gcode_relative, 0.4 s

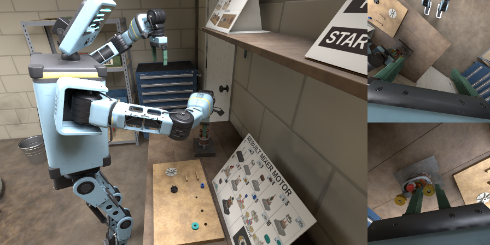R 551 -239 957, 0 0 -100, -66 -76 0, 30. L 432 11 1317, 0 0 -100, 0 100 0, 110. Base. Camera -54 -992 1547, 46 74 -48, 84 -54 -2

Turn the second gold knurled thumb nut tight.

T1 G91 G1 X0.2 Y-0.5 Z0.2 A0.0 B0.1 C43.9 S29.9
